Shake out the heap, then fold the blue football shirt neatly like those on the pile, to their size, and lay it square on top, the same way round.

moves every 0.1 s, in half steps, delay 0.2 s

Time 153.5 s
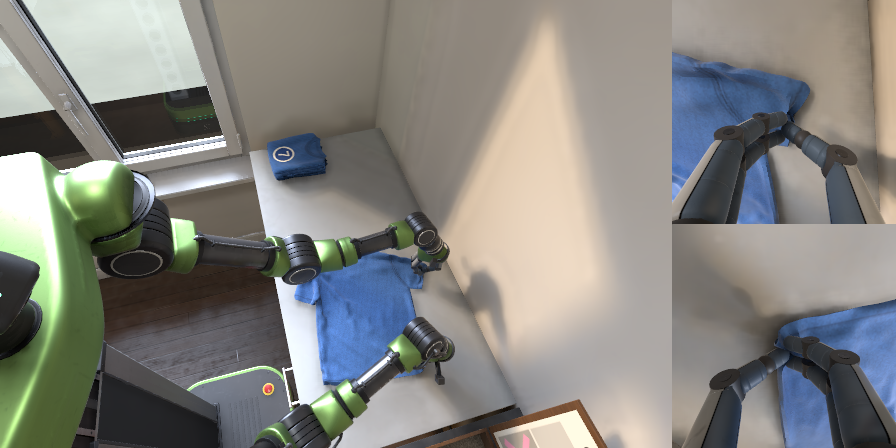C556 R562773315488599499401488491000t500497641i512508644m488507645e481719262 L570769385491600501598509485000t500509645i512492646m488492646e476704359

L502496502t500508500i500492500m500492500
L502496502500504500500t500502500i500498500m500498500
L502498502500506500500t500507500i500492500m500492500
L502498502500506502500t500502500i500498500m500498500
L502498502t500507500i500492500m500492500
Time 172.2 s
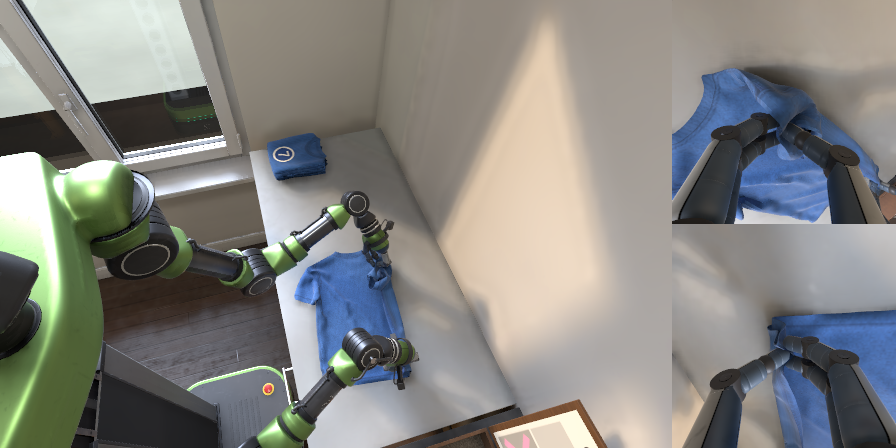C556 R546768312526597503404526486000t500497641i512508644m488507645e455734247 L532763387516597482566476429000t500505642i512494645m488493644e442728360

R488506497503498490500 L446504493491512493500
R490506497501500490500 L453510492493512493500
R490506497501500492500 L459518492492512495500
R488506497501498492500 L464524495494512495500
R488506497503498490500 L466528495492512495500
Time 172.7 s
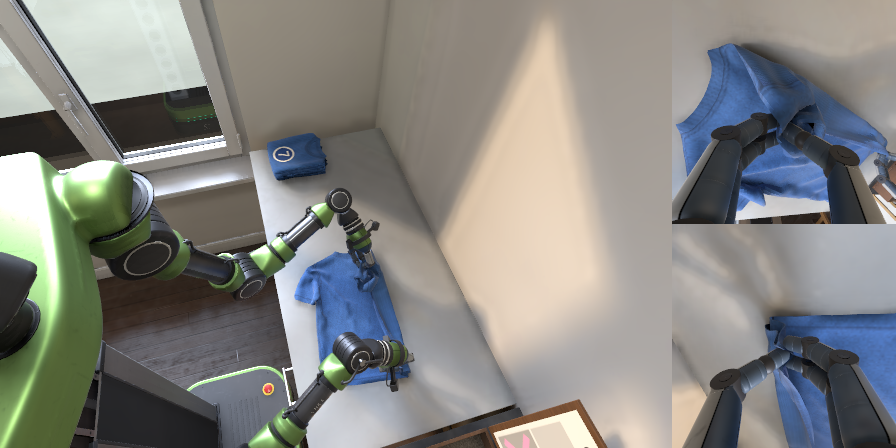C556 R544769312533594505407533486000t500497641i512508644m488507645e451735244 L521764386519595475557468425000t500505642i512494645m488493644e435731358

R488506497503498490500 L468530495494512495500
R488504495501498492500 L470530495494512497500
R490502495501498494500 L480520496496508498500
Li500512494
R498500498
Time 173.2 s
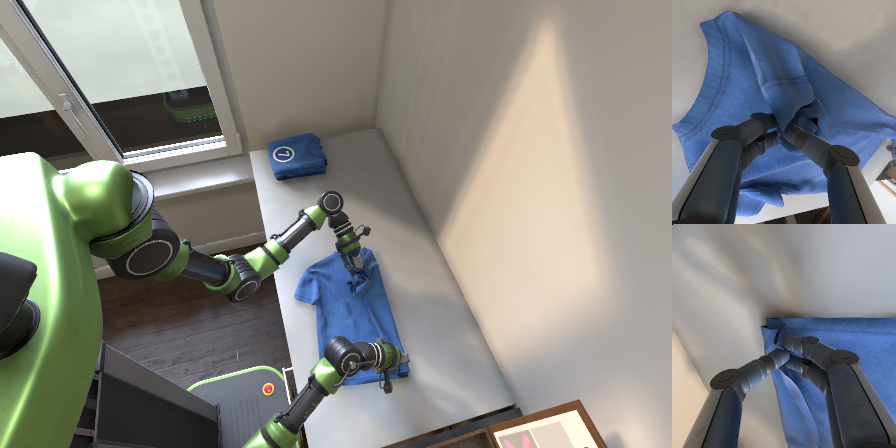C556 R542771312538592506409539485000t500497641i512508644m488507645e447736241 L515770385520593469550463422000t500505642i512494645m488493644e432732358

L498498498
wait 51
R492502497 L502500502
R486504495 L505502506500502500500
R480506494500502498500 L509504509
R480506494 L509504509500504500500
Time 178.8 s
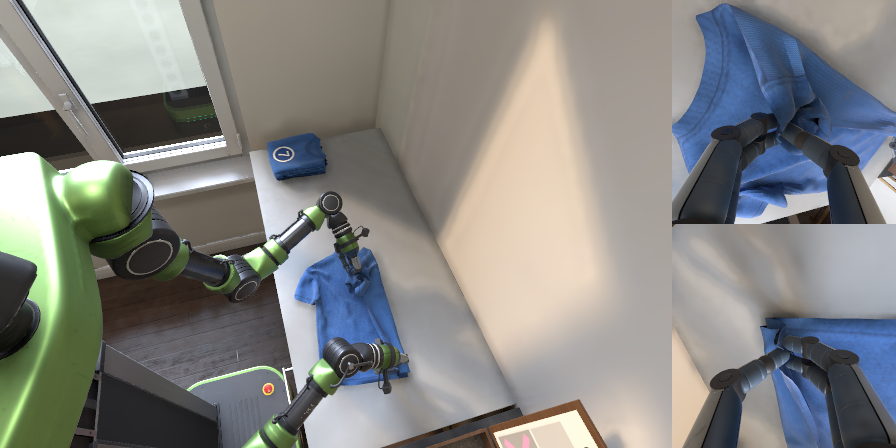C556 R541771311539592506409539485000t500497641i512508644m488507645e447736240 L515771385520593468550463422000t500505642i512494645m488493644e432731358

R480506496 L509504507
R480506494 L509504507
R480506494 L509504507500502500500
R480506494500500498500 L509504509
L505502506502502498500
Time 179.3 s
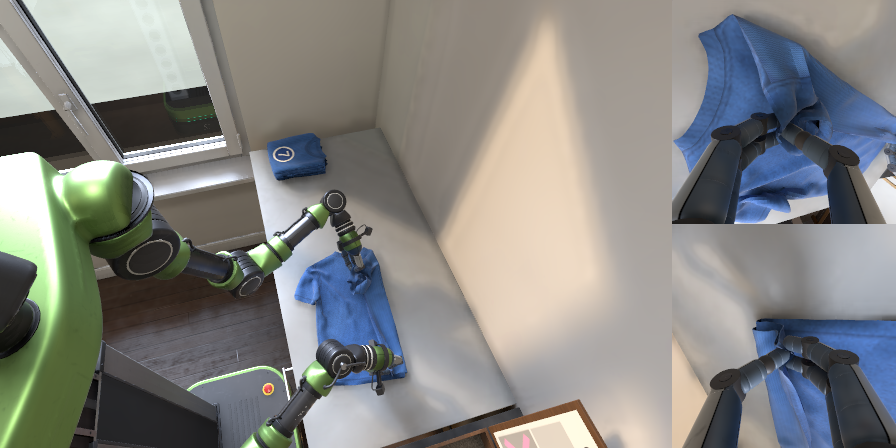C556 R537773311539592506409540486000t500497641i512508644m488507645e444737238 L517772388519593468548463421000t500505642i512494645m488493644e435730361

L502500502
hold
L498498498500500500500
hold
hold
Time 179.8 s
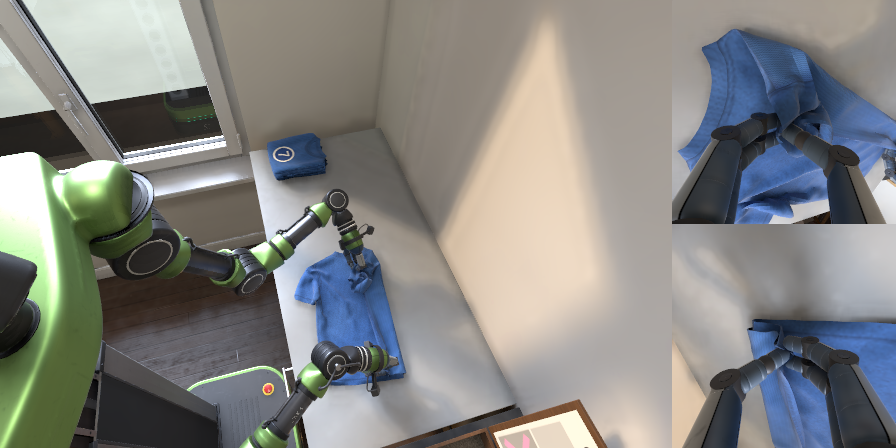C556 R535773310540591506410541486000t500497641i512508644m488507645e443737237 L518773389519593468547463420000t500505642i512494645m488493644e436729362

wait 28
R496500498500500504500 L498498500504500502500
R494500497499500510500t500510495i500490496m500490495 L498498500506500505500t500489495i500510496m500510496
R494498497499500514500t500505498i500493498m500493497 L498498502510500505500t500493497i500506497m500507497
R494498497499500514500t500494502i500502500m500502500 L498500502510500505500t500504501i500497500m500498500
R494498497499500514500t500487504i500507502m500508502 L498500502510500505500t500511503i500492502m500493502
R494500497499500514500t500487504i500508502 L498498502509500507500t500512503i500491502m500492502
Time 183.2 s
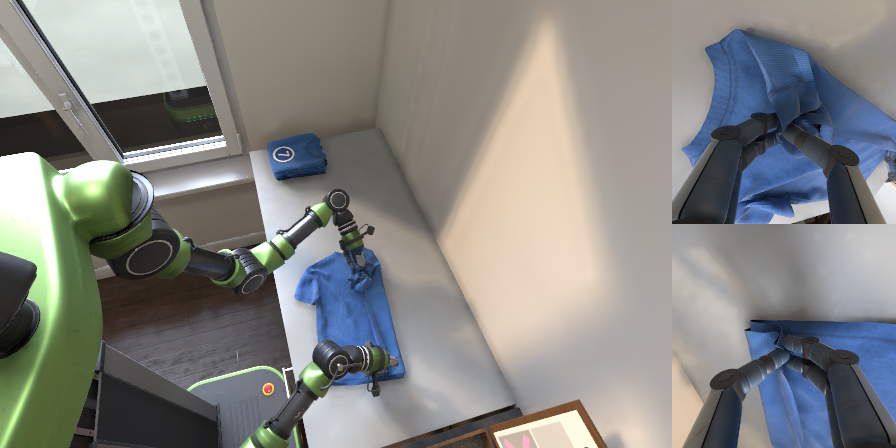C556 R535773310535594505408535485000t500497641i512508645m488507645e444736238 L518773389517594471548467419000t500505642i512493645m488492645e436729361

R494500495499500514500t500488503i500509502m500509502 L496498502509498507500t500512503i500490502m500491502
R494500495499500514500t500494501 L496498502512498505500t500506501i500494501
R494500497497500514500t500494500i500505500m500506500 L496500502512498505500t500505500i500495500m500494500
R496498498497498514500t500497500 L498498502510500505500t500503500i500496500
R494500497499500516500t500495500i500505500m500505500 L498498502509500507500t500504500i500495500m500495500
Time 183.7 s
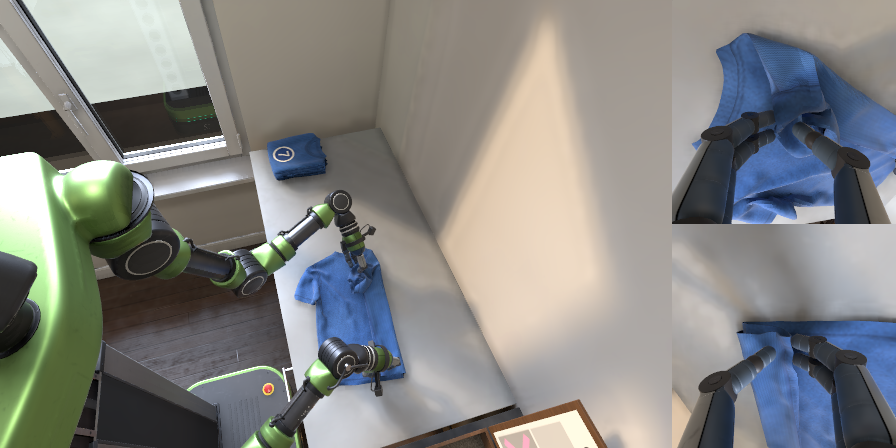C556 R534774310526596505405526485018t500482646i512517647m488517647e446736240 L517773390513597478550474417019t500519646i512483647m488483647e436730360

R494500497499500514500i500504500 L498498502509500507500t500504500
R488500497499500512500t500497500m500503500 L494498505510500505500m500497500
R482500494499500510500t500498500i500502500m500502500 L489498511508500505500t500502500i500498500m500498500
R476498494499500508500 L485500513508500505500
R474500494499500508500t500498500i500502500m500502500 L485498515508500505500t500501500i500498500m500498500
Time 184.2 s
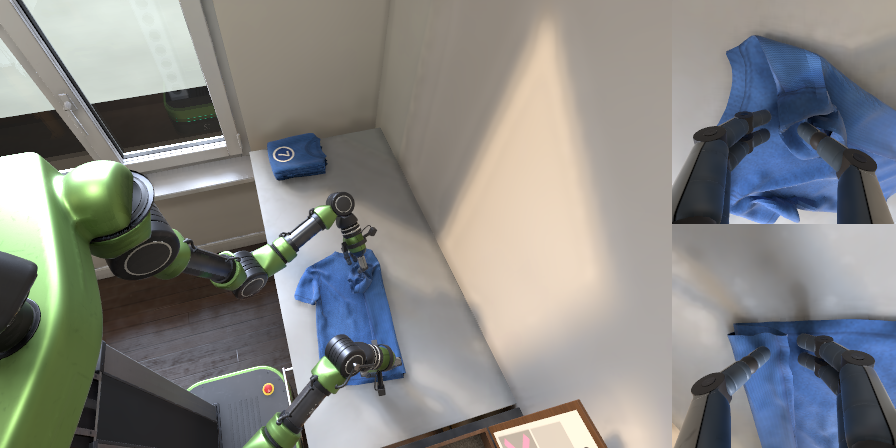C556 R532774310515599503402515484030t500476646i512523647m488523647e449736242 L517773392508599485551483416030t500524645i512477647m488477647e437730359

R474500494497500508500t500499500 L485498515508500503500t500501500
R476498494497500508500t500499500 L485496515508498503500t500502500i500498500m500498500
R476486494499500508500 L485486513508494505500
R478472496499500510500i500501500 L485472511507488507500t500502500i500498500m500498500
R478464494499500510500 L487462509509486507500
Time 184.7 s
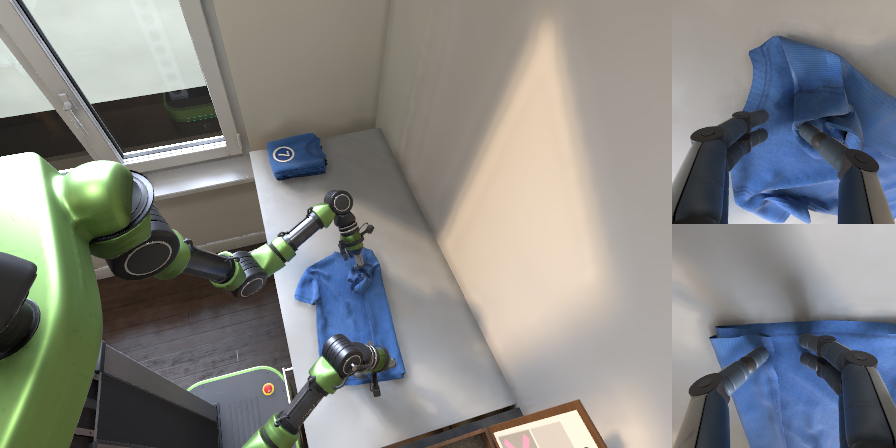C556 R527774309509600502402509484034t500474646i512525647m488525647e448736241 L514773395506599491552489415034t500526645i512475647m488475647e436730359

R478460496499500510500t500499500m500501500 L487458509509484507500t500502500i500498500m500498500
R478460494499500510500 L487458509509482507500
R478462494497500510500 L483458509509482507500
R466474493 L465466507506480505500
R455490492i500501500 L443474505504478502500
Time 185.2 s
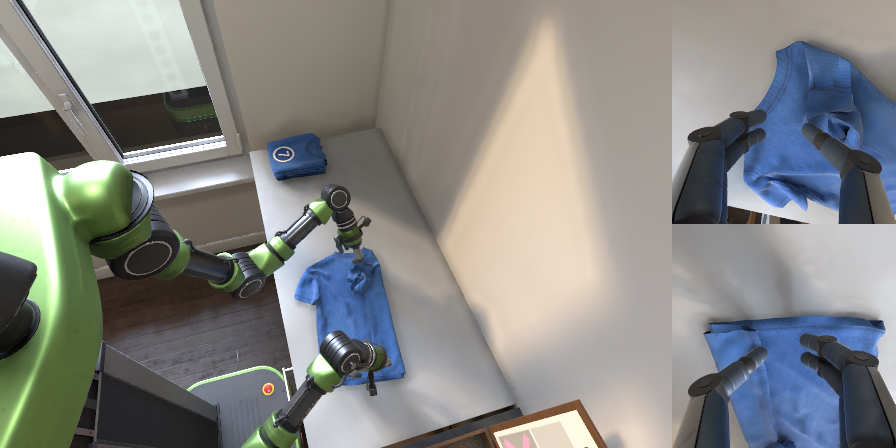C556 R522767308503600501401503484035t500473646i512526647m488526647e448736242 L511766398502600497560496420039t500529646i512472647m488472647e435730359

R445502491 L427482504500476500500
R441504491 L422484501500476500500
R441506491 L424484501500476500500
R441508489 L423484503500478502500t500501500m500499500
R443508491 L425484504500476502500
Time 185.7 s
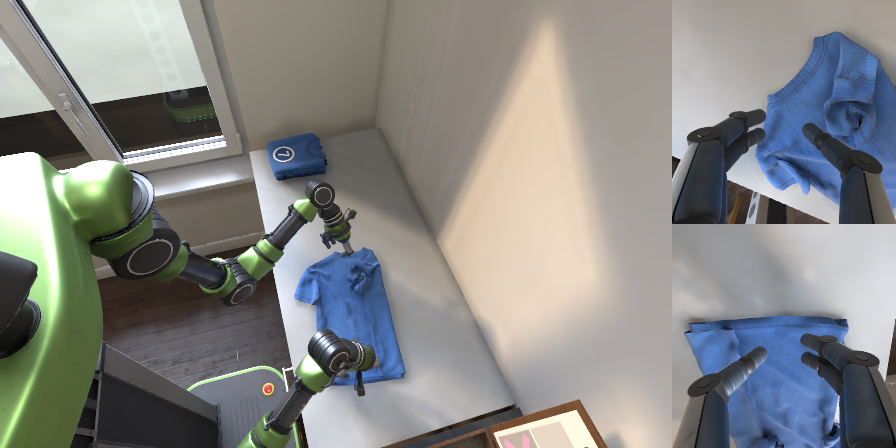C556 R513765307500600500401500484036t500473646i512526647m488526647e445736239 L500761399501600500573499431040t500529646i512472647m488472647e428733355

R441506489t500499500m500501500 L423484503500476502500
R443504491 L424484501500476500500
R441506489 L424484501500476500500i500499500
R441506491 L423484503500476500500
R445506491 L428486502500478502500
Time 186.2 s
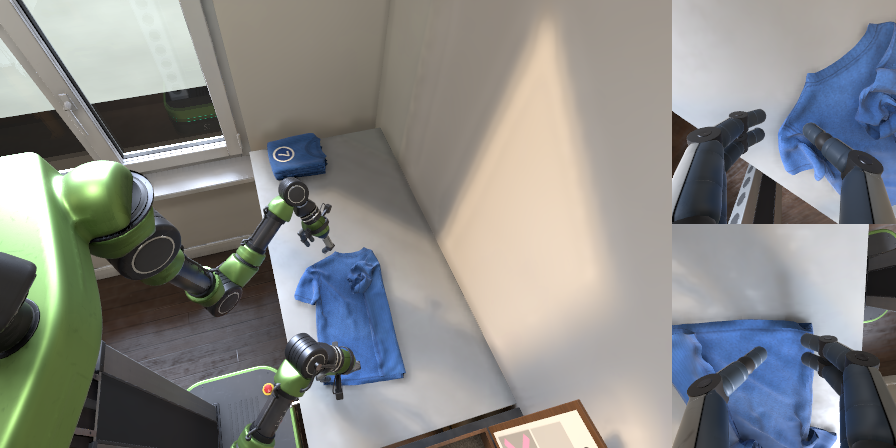C556 R500766305500600500401500484037t500472646i512526647m488527647e439737232 L483758401500600499584499446041t500530646i512472647m488471647e418736348

R460504493 L448490501502484502500
hold
hold
hold
hold
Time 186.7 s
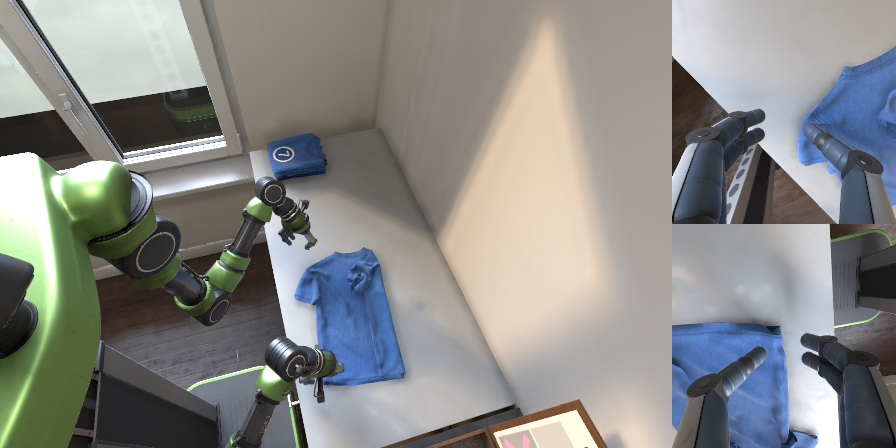C556 R491768303500600500401500484038t500472646i512526647m488527647e436737227 L470755401500600500591500458041t500530646i512471647m488471647e413737343

L523504488498500498500t500499500i500501500m500501500
L548512478498500496500
L567518470497498494500t500496499i500504499m500503499
L571520468497498492500t500497500m500503500
L571518466497498492500t500496499i500504499m500504499
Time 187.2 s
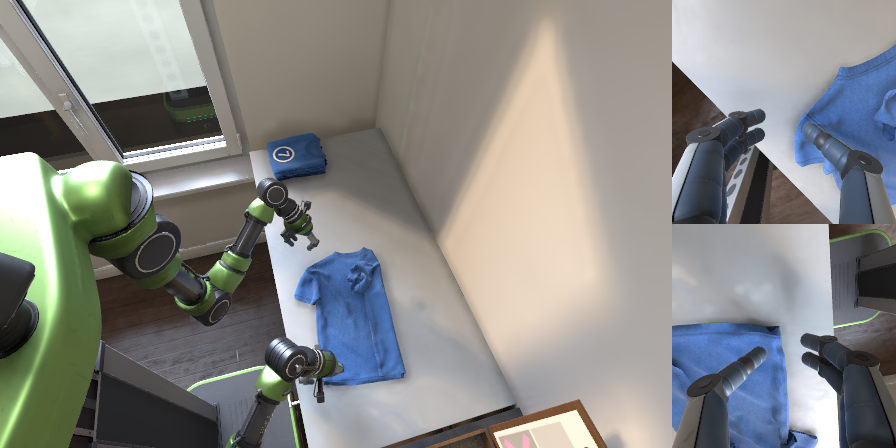C556 R490768303500600500401500484038t500472646i512526647m488527647e436737227 L475757399501600499591499458040t500529646i512472647m488472647e414737343

L571518466497498492500t500498500i500502500m500502500
L571518468497498492500t500497500i500502500m500502500
L571520468497498492500t500493498i500505499m500505499
L571520468497498492500t500499500i500501500m500501500
L571520468497498492500t500495499i500505499m500505499
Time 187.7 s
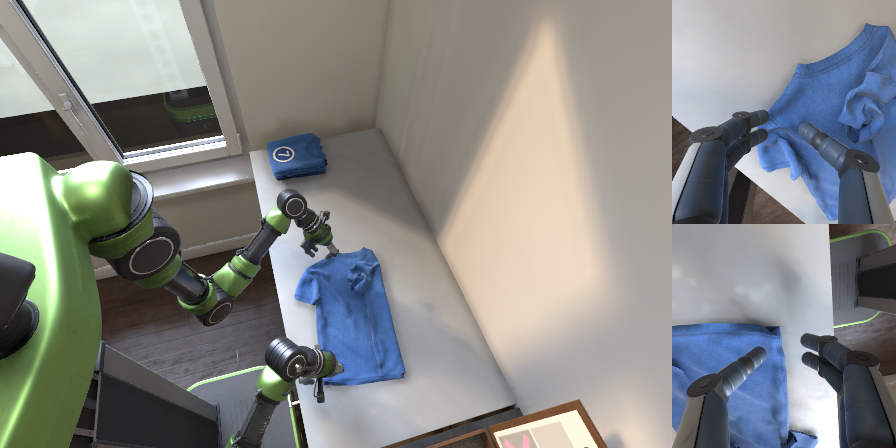C556 R491768303500600500401500484038t500472646i512526647m488527647e436737227 L490761393505600497591494460032t500525645i512476646m488475646e415737343

L565520470497498490500t500501501i500500501m500500501
L559520473t500496499i500504499m500503499
L546524476499498494500t500502501i500499501m500499501
L536526481
L523528486
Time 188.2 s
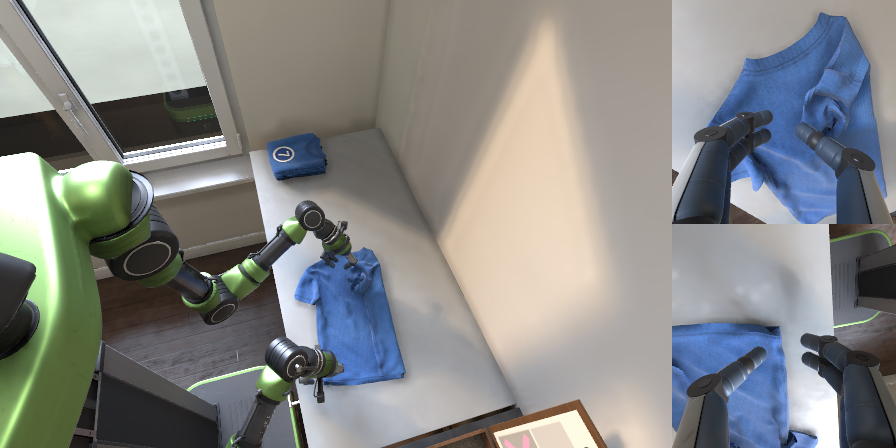C556 R491768303500600500401500484038t500472646i512526647m488527647e436737227 L506766386511599494591487461023t500520644i512480646m488480646e419736344

L515530489
L511528493
L509526493
L506518495
L502512496
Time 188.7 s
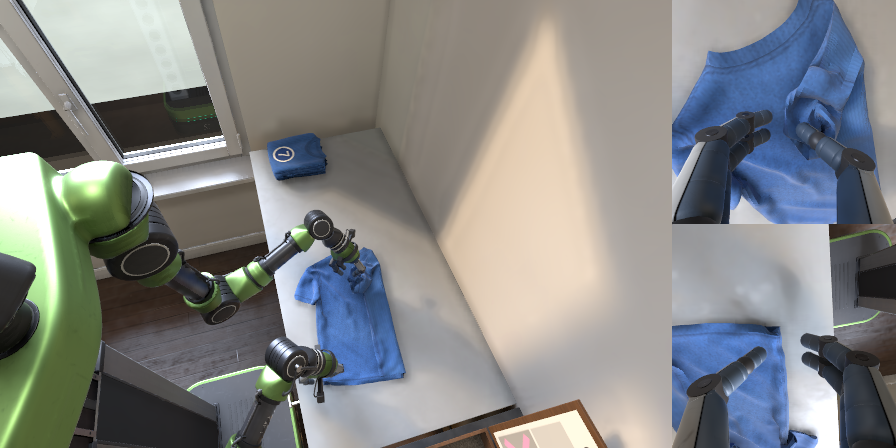C556 R491768303500600500401500484038t500472646i512526647m488527647e436737227 L511773384512599494591487462026t500522645i512479647m488478647e419736344

hold
hold
hold
L500500498i500501500
L502500496502500502500t500495499i500505499m500505499
L504500496t500487496i500511497m500511497
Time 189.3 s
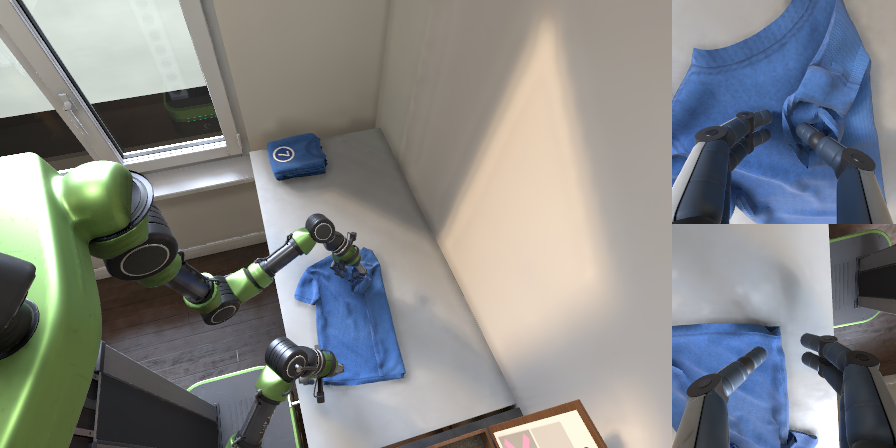C556 R491768303500600500401500484038t500472646i512526647m488527647e436737227 L512775383512599494591486462026t500522645i512479647m488478647e419736344

L504498496502500502500t500480491i500516494m500517494
L504498496502500502500t500481491i500515494m500516494
L502500498502500504500t500487495i500511496m500511496
L502500498i500508498m500507498
L502500498502500504500m500508498
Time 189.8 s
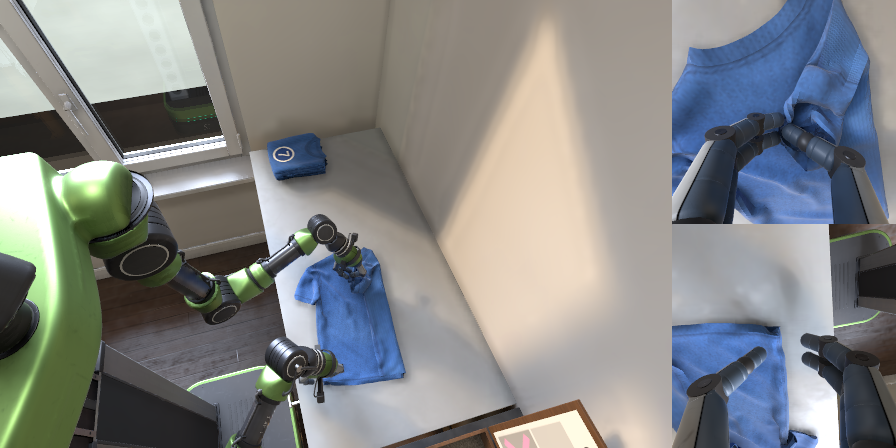C556 R491768303500600500401500484038t500472646i512526647m488527647e436737227 L513775383511599495592488462000t500505639i512493642m488492642e420736344

L504500496t500492497i500510497m500509497
L504500496504500502500t500491496m500510497
L502500496504500502500t500490496i500511496
L502500496502500504500t500489495m500510496
Li500511495
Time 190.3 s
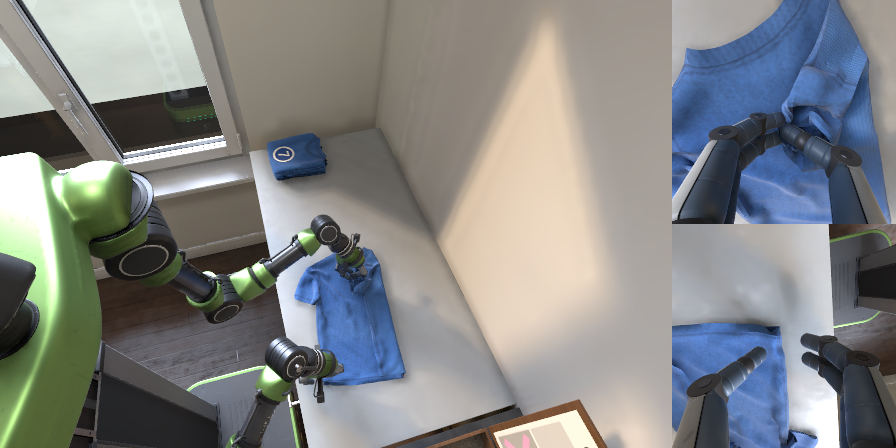C556 R491768303500600500401500484038t500472646i512526647m488527647e436737227 L514776383508600497592491461000t500505640i512493644m488493644e422736345

Li500512495m500511495
hold
hold
Lt500488494
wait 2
L494492501500510496500
L488484505497518492500
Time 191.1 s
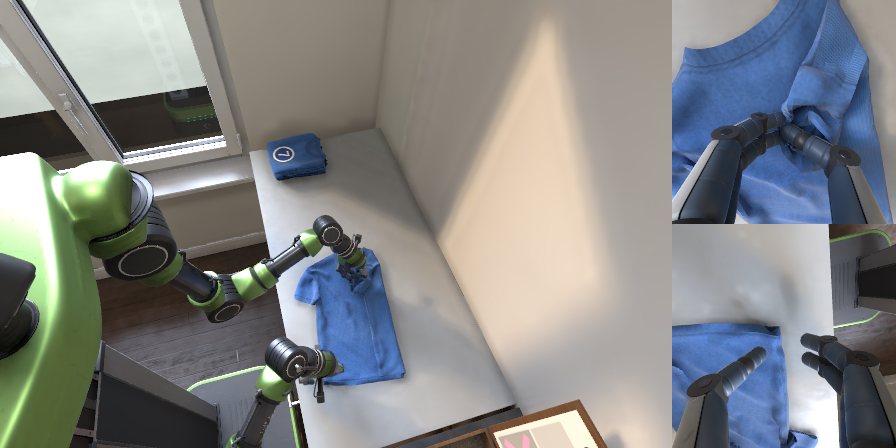C556 R491768303500600500401500484038t500472646i512526647m488527647e436737227 L514776382506600497592493461000t500505641i512494645m488493644e422736345

L481478506495526490500
L479478506495526490500
L479480506495528490500
L481484506495528490500
L481490506493528489500
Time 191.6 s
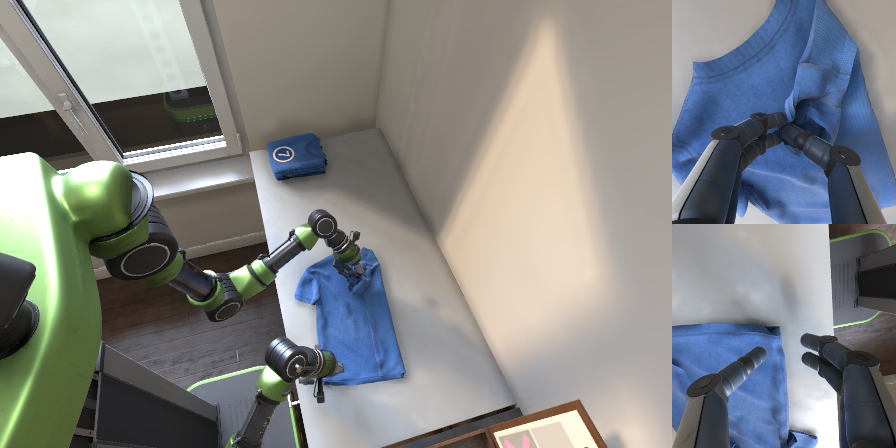C556 R491768303500600500401500484038t500472646i512526647m488527647e436737227 L511772384512599493584486447000t500505641i512494645m488493644e422736346

L481496508491528491500
L479502508489530491500
L479506508489530491500
L481506508489532489500
L483506507491530489500
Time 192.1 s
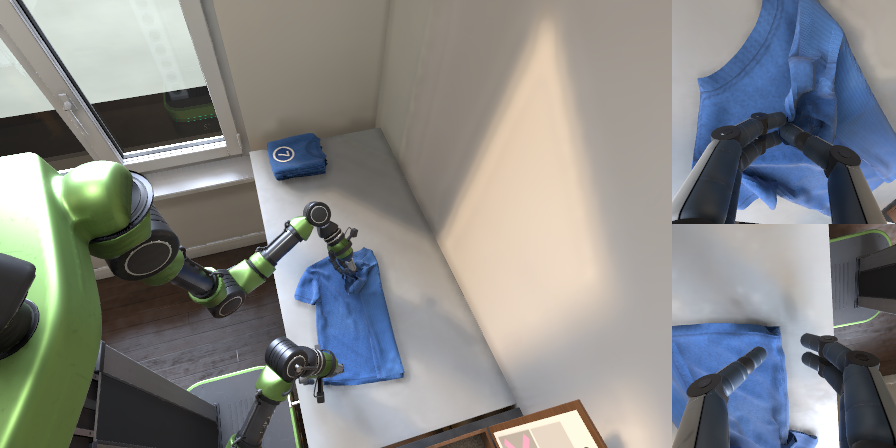C556 R491768303500600500401500484038t500472646i512526647m488527647e436737227 L508771385517597484570477433000t500505641i512494645m488493644e422735348

L487504507493520493500
L490504503496510498500
hold
hold
hold
